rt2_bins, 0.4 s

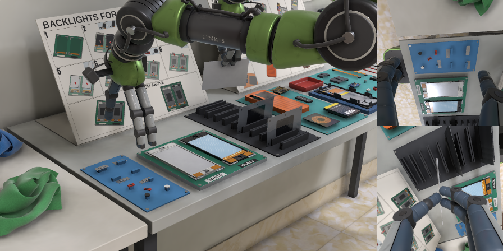R 527 -54 973, -3 4 -100, -96 28 4, 0, tips 0 -6 144, 12 7 146, -12 7 146. L 431 319 933, -1 0 -100, 99 -15 -1, 126, tips 0 75 145, 12 -74 147, -12 -74 147. Base. Camera -379 924 1366, 67 -63 -39, -68 -73 3

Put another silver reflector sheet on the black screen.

0 106 160 127 134 136 74 255 128 128 128 128 128 128 128 128 128 128 128 128 128 128 128 0 128 128 128 128 128 128 128 128 128 128 128 128
